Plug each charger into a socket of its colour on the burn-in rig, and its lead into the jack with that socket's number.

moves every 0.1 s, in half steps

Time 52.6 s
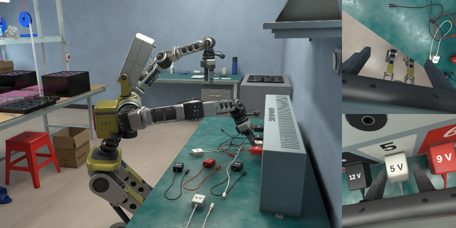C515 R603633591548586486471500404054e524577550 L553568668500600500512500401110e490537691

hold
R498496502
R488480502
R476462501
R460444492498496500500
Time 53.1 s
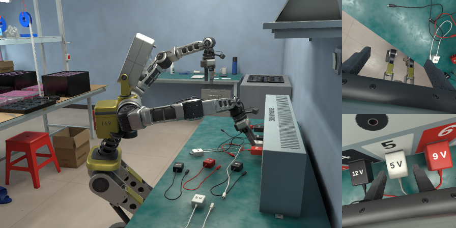C515 R600629591548586486471500404054e523575548 L554568668500600500512500401110e490537691

R449434482498494500500
R441436468500492498500e462462437
R438442454500490498500e453468424
R436450442500488498500e447482418
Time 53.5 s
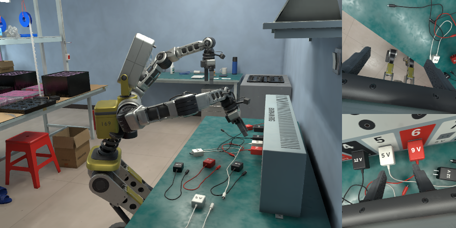C515 R588615584550585488477500403054e516568534 L554568668500600500512500401110e490537691

R438456436500486498500e441492416
R439464430498486498500
R439468428498488498500
R441470426500488500500
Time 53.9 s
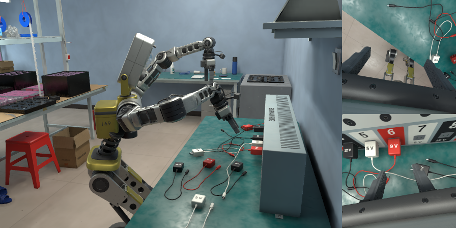C515 R575606570554584493487500401054e502568516 L554568668500600500512500401110e490537691

R443472424500490500500
R445476428500494500500
R450478434500496500500
R460482446
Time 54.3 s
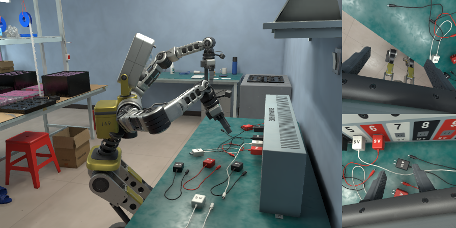C515 R563601554554584496492500400054e487574504 L553568668500600500512500401110e490537691

R468486459
R483492477
R494498492
hold
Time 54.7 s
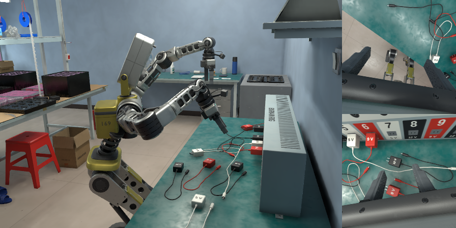C515 R558599549554584496493500400054e482577501 L554568668500600500512500401110e490537691

hold
hold
B500500494
B500500484
B500500472
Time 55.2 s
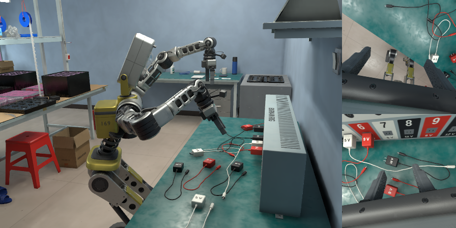C515 R556599545554584494489500401054e479577500 L555568664500600500509500400110e491537690

R500500498 L500500498 B500500461
B500500451
R500500498 L500500498 B500500443
R498500498 L500500498 B500500436
